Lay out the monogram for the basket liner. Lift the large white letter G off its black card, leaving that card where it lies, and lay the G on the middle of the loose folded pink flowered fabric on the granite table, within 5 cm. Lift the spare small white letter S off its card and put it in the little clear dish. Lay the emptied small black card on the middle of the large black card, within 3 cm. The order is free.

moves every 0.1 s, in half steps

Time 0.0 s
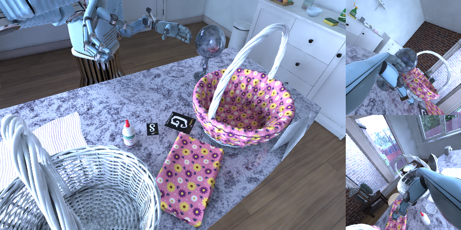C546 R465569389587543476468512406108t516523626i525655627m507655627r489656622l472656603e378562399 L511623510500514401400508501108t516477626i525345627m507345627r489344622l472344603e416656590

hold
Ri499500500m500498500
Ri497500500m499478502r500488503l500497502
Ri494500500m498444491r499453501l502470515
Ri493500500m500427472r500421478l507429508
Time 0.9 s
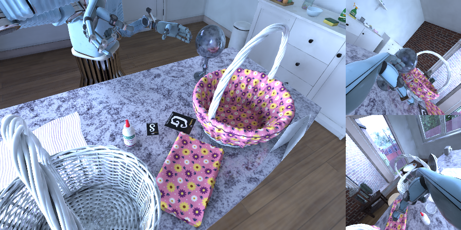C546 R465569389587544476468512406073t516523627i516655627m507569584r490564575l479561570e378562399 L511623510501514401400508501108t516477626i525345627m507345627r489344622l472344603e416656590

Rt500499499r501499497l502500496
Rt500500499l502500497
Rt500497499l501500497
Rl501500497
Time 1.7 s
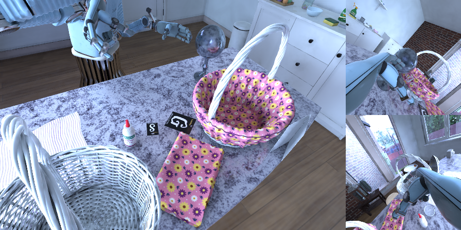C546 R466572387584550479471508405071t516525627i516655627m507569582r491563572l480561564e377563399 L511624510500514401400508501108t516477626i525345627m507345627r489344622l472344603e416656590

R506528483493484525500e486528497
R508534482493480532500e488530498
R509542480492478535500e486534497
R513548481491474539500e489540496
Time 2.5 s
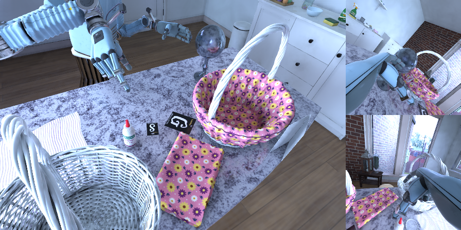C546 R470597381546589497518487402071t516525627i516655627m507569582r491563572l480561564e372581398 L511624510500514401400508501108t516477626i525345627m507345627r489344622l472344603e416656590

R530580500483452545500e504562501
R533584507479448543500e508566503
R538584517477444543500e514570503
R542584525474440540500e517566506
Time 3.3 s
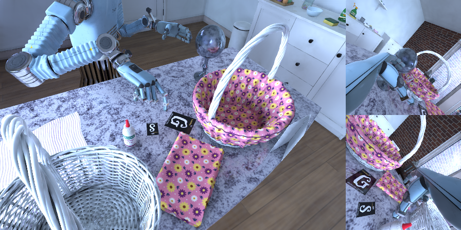C546 R486630390500597477588489453071t516525627i516655627m507569582r491563572l480561564e380607400 L511623510501514401400508501108t516477626i525345627m507345627r489344622l472344603e416656590

R551556554470444519500e528550510
R547548554472448514500e530546512
R543540553473454510500e526540511
R540532550475458506500e524532510
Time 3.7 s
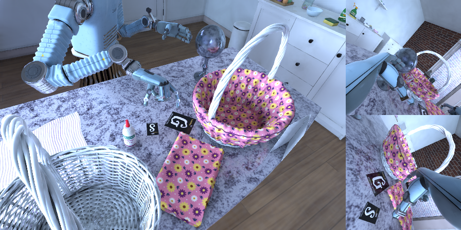C546 R497642401502588453600496497071t516525627i516655627m507569582r491563572l480561564e387617402 L511624510501514401400508501108t516477626i525345627m507345627r489344622l472344603e416657590

R533526545479464505500e522526510
R526518536484472503500e516518508
R518512527489480501500e510514508
R511508517494488500500e507508504
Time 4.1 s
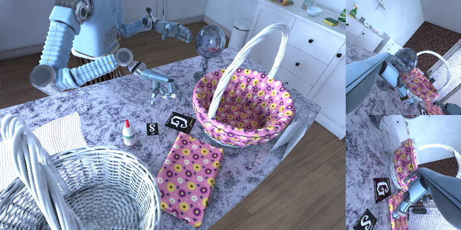C546 R503645408510582444599499516071t516525627i516655627m507569582r491563572l480561564e391621404 L511623510501514401400508501108t516477626i525345627m507345627r489344622l472344603e416656590

Re504504501
R499500502
R497498501500500500500
hold
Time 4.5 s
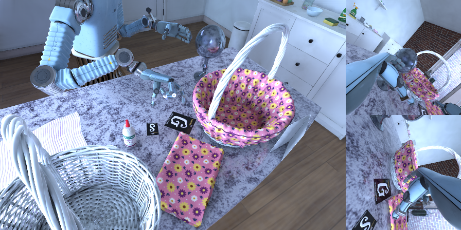C546 R503646409511582444598499517071t516525627i516655627m507569582r491563572l480561564e392622404 L511623510500514401400508501108t516477626i525345627m507345627r489344622l472344603e416657590

R500500500t499500500i500497500
R506508500t500506502i500488500
R513518500t500510501i500488500
R519528500t500510500i500488500
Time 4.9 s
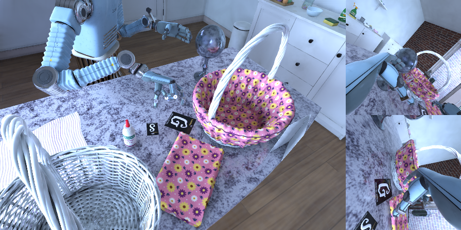C546 R505648409510582444599499517058t516532628i516644627m507569582r491563572l480561564e393623405 L511624510501514401400508501108t516477626i525345627m507345627r489344622l472344603e416657590

R524536498t500510499i500488500
R530552498t500509500i500490500
R537566498i500495500
R534566499t500505499i500498500
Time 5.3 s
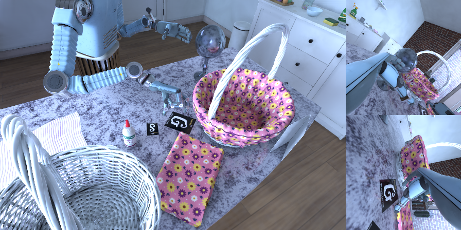C546 R511659408510582444599499517045t516539629i516633627m507569582r491563572l480561564e398629408 L511624510501514401400508501108t516477626i525345627m507345627r489344622l472344603e416657590

R528558499498498499500t500505498i500499500
R519544500
R513534500t500499500i500498500
R508522501t500502500i500499500
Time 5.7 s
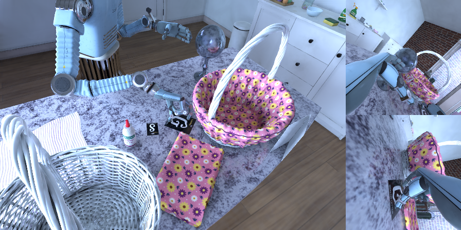C546 R516670408511582443598499518041t516543628i516632627m507569582r491563572l480561564e401634412 L511624510501514401400508501108t516477626i525345627m507345627r489344622l472344603e416657590

R506514500
R504506501
R500506500i500501500
hold
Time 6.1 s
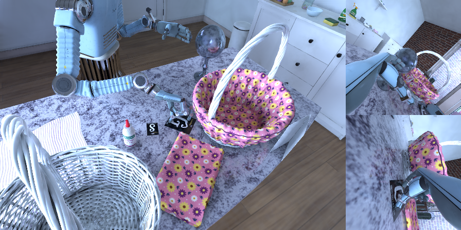C546 R517671408511581443598499518038t516545628i516631627m507569582r491563572l480561564e401635413 L511623510500514401400508501108t516477626i525345627m507345627r489344622l472344603e416657590

hold
R500504500t499505500i500495500
R500502500t500505500
Rt500505500i500494500
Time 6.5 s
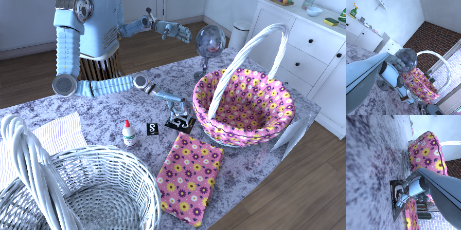C546 R517671408511582443598499518033t516549628i516628627m507570582r491563572l480561564e401635413 L511624510501514401400508501108t516477626i525345627m507345627r489344622l472344603e416657590

Rt500505500i500494501
Rt500501500i501498501
Rt500503500i501494501m500499498r500500499l500500498
Rt500504500i501494500m500499497r500500497l501500497
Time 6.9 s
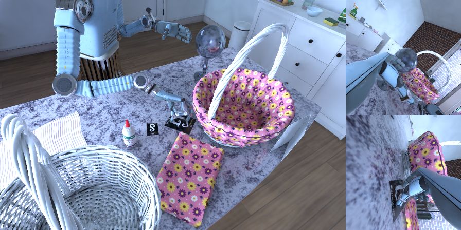C546 R517671408512581443598499518030t516551628i516625627m507570581r491563571l479561563e402635413 L511624510501514401400508501108t516477626i525345627m507345627r489344622l472344603e416657590

Rm500499496l501500497
Rt500504500i501495500r500500497l501500497
Rt500504500i501496500
Rt500504500i501496500m501498497
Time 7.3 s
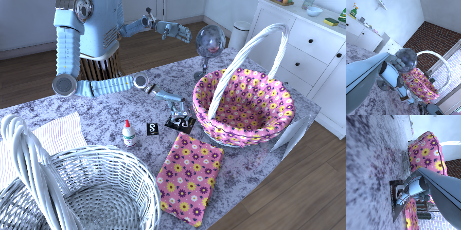C546 R517671408512581443598499518025t517554628i516621627m507570580r491563568l479561559e402635413 L511624510501514401400508501108t516477626i525345627m507345627r489344622l472344603e416657590

Rt500504500i500496500
Rt500504500i500496500
Rt499504500i500496500r499500500
Rt499504500
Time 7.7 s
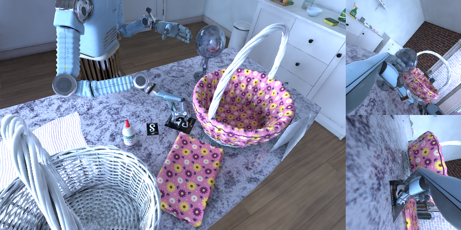C546 R517671408511581443598499518021t517556628i516618627m507570580r491563567l479561559e402635413 L511624510501514401400508501108t516477626i525345627m507345627r489344622l472344603e416657590

Rt499504499i500497500
Ri500497500
Rt499505499i500496500
Rt499506500i501494500m500498497r500500499l501500499
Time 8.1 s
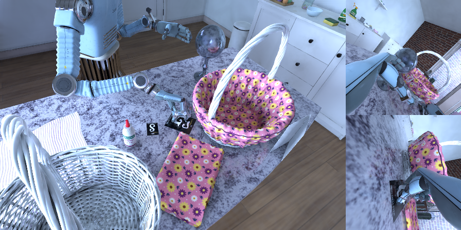C546 R517671408511582443598499518016t517560627i516615627m507570579r490563567l479561559e402635413 L511624510501514401400508501108t516477626i525345627m507345627r489344622l472344603e416657590

Rt499506500i501494500
Rt499506499i501494500m500498497
Rt499506499i501494500m501498497r500501499l501500499
Rt499506499i500494500m501499497
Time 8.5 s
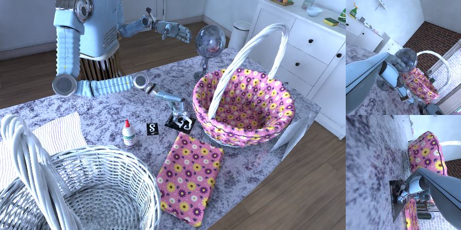C546 R517671408512581443598499518007t517566627i517609627m507569577r491563566l479561558e402635413 L511624510501514401400508501108t516477626i525345627m507345627r489344622l472344603e416657590

Rt499507499i501492499m501499497r499501498l501500498
Rt499509498i501491499
Rt499510498i501491499m500499497
Rt499509500i501492500m500499497r500500499
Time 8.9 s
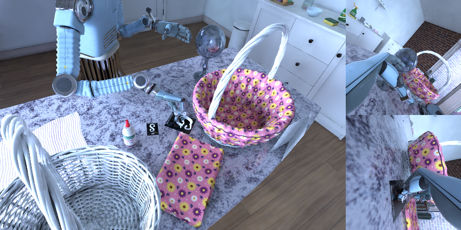C546 R517671408511582443598499518000t518574626i518601626m507570576r490563565l479561557e402635413 L511624510501514401400508501108t516477626i525345627m507345627r489344622l472344603e416657590

Rt499508497i501492499l501500499
Rt499506497i501493499m501499497r500501499
Rt498506496i501490498m501500497r500501498l501500499 L500500500
Rt498508498i501490498m501500497l501500499
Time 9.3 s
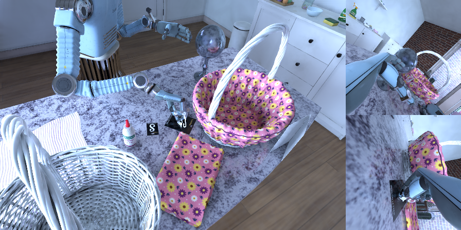C546 R517671408511582443598499518000t518581624i518595625m507568574r491563563l479561556e402635413 L511623510500514401400508501108t516477626i525345627m507345627r489344622l472344603e416657590

R498498499i501490498m501500497
R498492499t499509498l500500499
R494480498i502490497r499500499l500501498
R487466500t499508497i502491498m500498497r499501497l500501497
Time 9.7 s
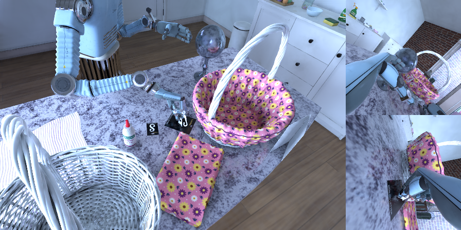C546 R516668408511582443598499518000t519581626i518594626m507572572r491563562l479562555e401634412 L511623510501514401400508501108t516477626i525345627m507345627r489344622l472344603e416657590

R477456500i501492498m500498497r499500497
R472452501i501492498m500499497r500501497l500500497
R481468500t499509497i501490497r500501498
Rt499511496i502488496m500499497r500501498
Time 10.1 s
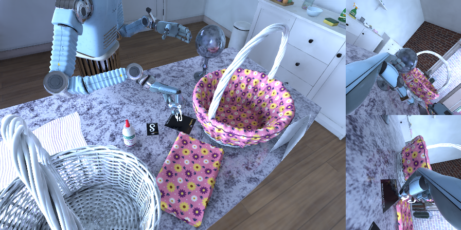C546 R512660408511582443598499518000t518581626i518594627m507573571r490564559l478562551e398630409 L511623510500514401400508501108t516477626i525345627m507345627r489344622l472344603e416657590

Rt499510496i502489496l501501499
Rt499508497i502492498
R497496497
R487488470500500506500i501491497
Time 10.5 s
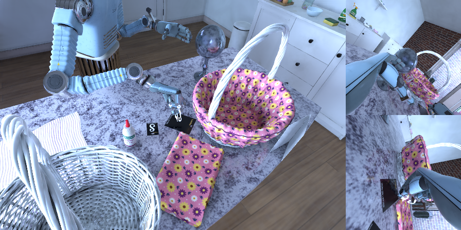C546 R511660407511582444598500518000t518581626i519594627m506574570r490564558l478563551e397629408 L511623510500514401400508501108t516477626i525345627m507345627r489344622l472344603e416657590

R477480439499500510500t499509497
R477478414498500512500t499510496i501489496
R483480403497502514500t499512495i502487495
R493482398497502514500t499510496i502490496
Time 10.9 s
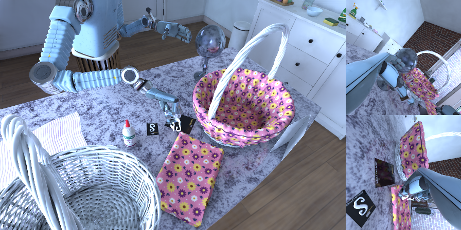C546 R507655388502581442598510517000t518582626i518594627m507573570r490564558l478563551e395616401 L511623510500514401400508501108t516477626i525345627m507345627r489344622l472344603e416657590

R502486397497500514500t499511496i502487496
R510492396497500514500t500513495i503485495
R518498398497500514500t500515493i503483493
R527504402497500514500t500517492i503481492
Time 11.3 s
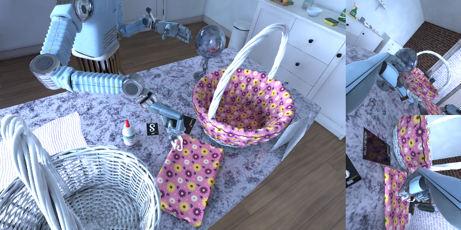C546 R509654365493580441596521517000t519582626i523593627m506573570r490564558l478563551e402605396 L511623510501514401400508501108t516477626i525345627m507345627r489344622l472344603e416657590

R534512406497502514500t500518492i502479491
R537530424497502514500m501498498
R535546448496500511500t501517492
R524548474t502519491
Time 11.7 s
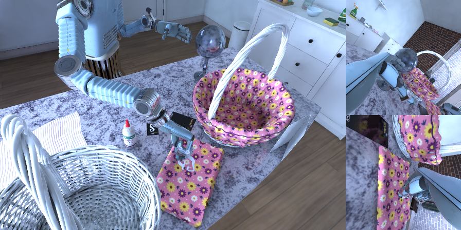C546 R516661350486579440594530517000t518582626i518593627m507574570r490564558l478563551e420607399 L511624510501514401400508500108t516477626i525345627m507345627r489344622l472344603e416657590

R511542491
R504534499
R502524501t501516493i504481492
R499512502t501512495i503486495m500498497r499501499l500500499
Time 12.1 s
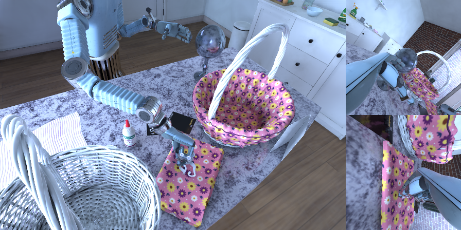C546 R517667349486578439594530516000t518582626i518593627m507573570r490564558l478563551e423610401 L511623510501514401400508501108t516477626i525345627m507345627r489344622l472344603e416657590

R499504502t501508497i502491497m500499497r499501498
Rt500508497
Rm501498498r500501500
Rt500507498i500493498m501498499r500500501
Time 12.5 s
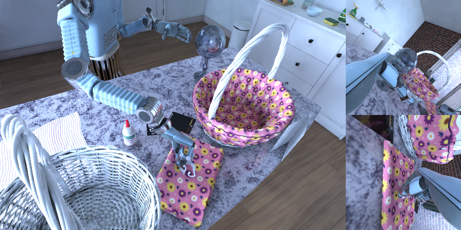C546 R517668349486578439594530516000t518581626i519593627m507573570r490565557l478563550e423610401 L511623510500514401400508501108t516477626i525345627m507345627r489344622l472344603e416657590

Rt500502499i500498499m500499499r500500501
Rt500499500i501501500m500500499r500500499
Rt500498500i501503500m500499500r500500499
Rt500497500i500505500
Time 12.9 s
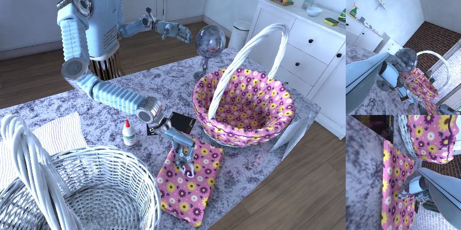C546 R517668349486578439594530516000t519577627i519595627m506574570r490565556l478563550e423610401 L511623510500514401400508501108t516477626i525345627m507345627r489344622l472344603e416657590

Rt498489503i498520500m500497504r500497504l500500503
Rt498476502i498528501m500496507r500498508l501499505
Rt498473501i498531500m500498505r500497509l502498509
Rt499481500m501498507r500500509l501499505
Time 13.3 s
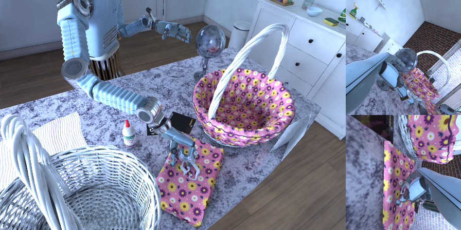C546 R517667349486578439594530516027t517554629i517625628m506570576r491562565l479561557e423610401 L511623510500514401400508501108t516477626i525345627m507345627r489344622l472344603e416657590

Rt499491499i499513499m501499505l502498505
Rt499495498i499508499m500499505r500502504l501499504
Rr500500503
Rr500501502
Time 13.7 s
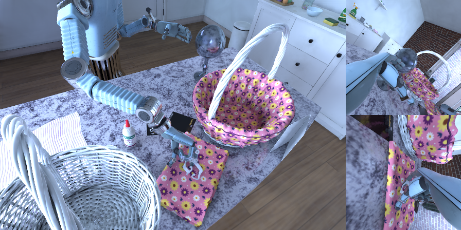C546 R517667349486578439594529516040t516545628i516633627m507570581r491562571l479560562e423610401 L511623510500514401400508501108t516477626i525345627m507345627r489344622l472344603e416657590

R499500504l501501501
R500498506
R498496512
R497494520i501500501
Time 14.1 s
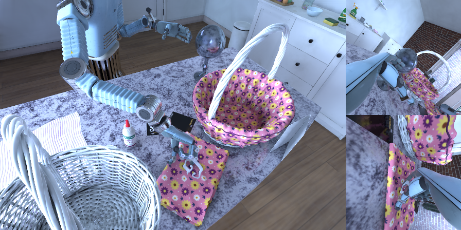C546 R517667351486578439594530516040t516546628i516635627m507570581r491563571l480561562e422610400 L511624510501514401400508501108t516477626i525345627m507345627r489344622l472344603e416657590

R496494530
R494492536i501498501
R493486540i500497500
R493480540
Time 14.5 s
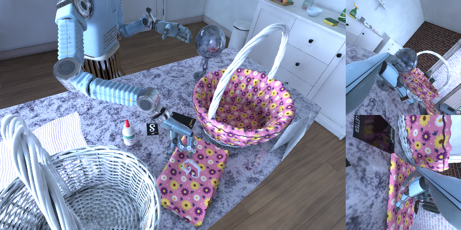C546 R516664359486578439594529516039t516546628i517633628m507570581r491563571l480561562e417610399 L511623510500514401400508501108t516477626i525345627m507345627r489344622l472344603e416657590

R497462535
R497446528
R497462516
hold
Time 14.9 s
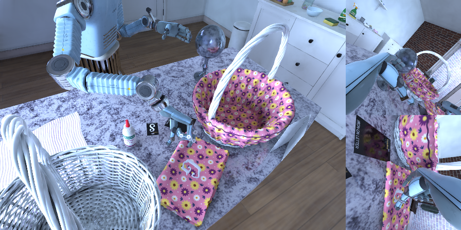C546 R515656364486578439594530516039t516546628i516632627m507570581r491563571l480561562e414606397 L511623510500514401400508501108t516477626i525345627m507345627r489344622l472344603e416657590

hold
hold
R492492510504512495500t500506500i500494500
R485488520508526490500t500512500i500488500
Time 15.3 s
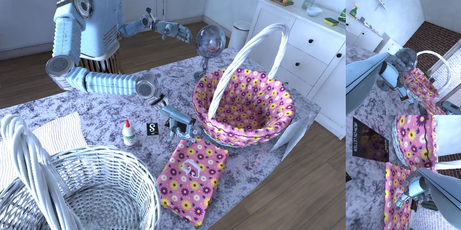C546 R514656365484580442596527511034t517548628i516629627m507570581r491563571l480561562e413607397 L511624510500514401400508501108t516477626i525345627m507345627r489344622l472344603e416657590

R480488523508532488500t500512500i500488500
R480490523509532486500t500512499i500489500
R480492523509530486500t499502500i500498500m501499499r500500499
R480494523508530488500t499503500i500497500m501499500r499500500
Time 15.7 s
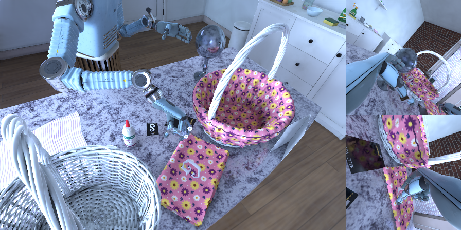C546 R509654371480585452598517489019t517559628i516618627m507570581r491563571l480561562e407609398 L511623510500514401400508501108t516477626i525345627m507345627r489344622l472344603e416657590

R480494523510530489500t499501500i500498500
R480494523511530487500t499502500i500496500m500499497r500500497l500500498
R478494522509532486500t499499500i500499500m500499500r500500501l501500500
R478496522508532488500t499501500i500498500m500499498r500500498l501500499
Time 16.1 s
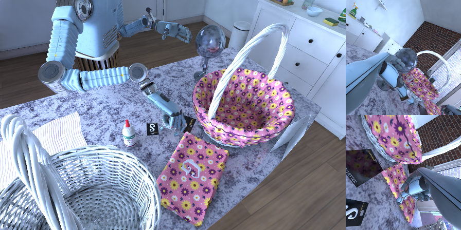C546 R505653376479590462595509470016t517559628i516615627m507570581r491563570l479561561e404614399 L511623510500514401400508501108t516477626i525345627m507345627r489344622l472344603e416657590

R480496523508530488500t499503499i500501500m500499500r500500502l501500502
R480496523508530488500t499501500i500498500m500499499r500500499l501500500
R478496522508532488500t499501500m500499496r500500498l500500498
R477498524508532488500t499502500i500501500m500499500r500500501l500500501
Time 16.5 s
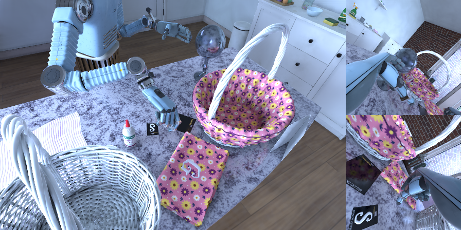C546 R500652382481595474584502446015t517560628i516614627m506569581r491563570l479561561e402620402 L511623510500514401400508501108t516477626i525345627m507345627r489344622l472344603e416657590

R477498524508530488500i500499500m501499499r499500500l501500500
R478500522508530488500t499502499i500502500m501500501r500500502l501500502
R478502522510532489500
R477502524510532489500
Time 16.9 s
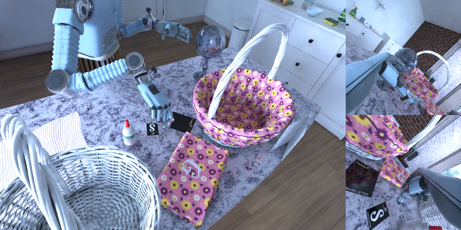C546 R495652387487598485569498427014t517562627i516615627m507570582r491563572l480561563e402626406 L511623510500514401400508501108t516477626i525345627m507345627r489344622l472344603e416657590

R477500524508530488500m500499500
R477500524508530488500
R477502524510530489500
R479506524510530491500
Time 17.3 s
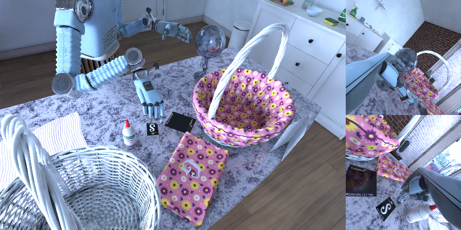C546 R490652392494600494550498413014t517562627i516616627m507570582r491563572l480561563e403633411 L511623510500514401400508501108t516477626i525345627m507345627r489344622l472344603e416657590

R480508523508530490500
R482508521508526490500
R488506515506516494500
R496502507503508499500
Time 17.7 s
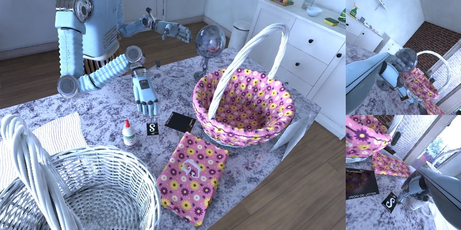C546 R487654396501600500535499406014t517562627i516616627m507570582r491563572l480561563e405638416 L511623510500514401400508501108t516477626i525345627m507345627r489344622l472344603e416657590

hold
R500500500
hold
hold
R498528499
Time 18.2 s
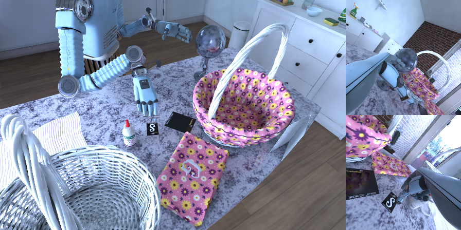C546 R487654396500600500534500406014t517562627i516616627m507570582r491563572l480561563e405638416 L511623510500514401400508501108t516477626i525345627m507345627r489344622l472344603e416657590

R498556499
R498562499500498500500
R500552500
R500540500
